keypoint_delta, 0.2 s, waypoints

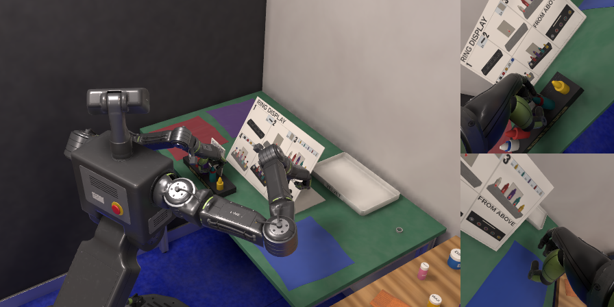R 230 1163 1370, 8 100 -5, 84 -4 53, 17, tips 17 25 106, 17 69 107, 6 43 74, -10 40 66, -21 40 59. L -60 1274 1627, 2 99 16, -96 7 -29, 16, tips 17 -25 106, 17 -68 108, 6 -44 74, -10 -41 66, -21 -40 59. Base. Camera 1347, 0 59 81, 100 -1 0

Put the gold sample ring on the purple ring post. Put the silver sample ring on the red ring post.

R500500500496500498504500502t499500500i500500500m500500500r500501499l500500500 L500494500496500499505500502t499500500i501500499m500500499r500500500l500501501 B500500500
